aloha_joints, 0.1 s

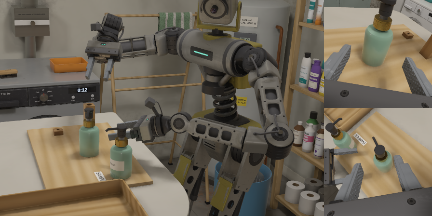R joints 75 36 -53 112 -113 80 27, 502 -56 254, 54 47 -70, 65 -76 0, 50. L joints 34 47 -52 115 -137 22 12, 496 59 101, 64 -72 -26, -75 -66 0, 85. Torso joints 429. Base. Camera 1234 1238 653, -58 -75 -32, -80 60 4
[0.586, 0.826, -0.900, 2.016, -2.394, 0.392, 0.216, 0.77, 1.316, 0.626, -0.919, 1.962, -1.972, 1.402, 0.474, 0.46, 0.429, 0.000, 0.000, 0.000]

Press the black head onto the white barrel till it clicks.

[0.585, 0.830, -0.899, 2.020, -2.390, 0.389, 0.216, 0.77, 1.317, 0.628, -0.917, 1.965, -1.969, 1.404, 0.474, 0.46, 0.429, 0.000, 0.000, 0.000]
